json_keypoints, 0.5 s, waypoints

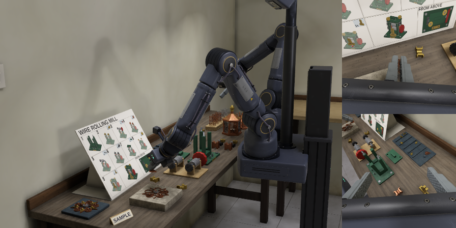R 364 -232 278, 45 65 -61, 78 -62 -9, 110. L 442 436 103, 65 -34 -68, -46 -89 1, 5. Camera -203 1873 670, 35 -91 -22, -93 -36 -2
{"right": {"points": [309.6, -309.8, 350.5, 313.7, -191.1, 283.3, 414.6, -272.3, 271.8]}, "left": {"points": [364.0, 477.4, 184.6, 436.3, 425.5, 103.1, 447.6, 447.4, 102.9]}}

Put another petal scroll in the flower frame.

{"right": {"points": [309.6, -309.1, 350.6, 313.7, -190.5, 283.3, 414.6, -271.6, 271.9]}, "left": {"points": [343.8, 551.7, 149.1, 418.9, 503.9, 67.6, 429.0, 527.0, 67.3]}}
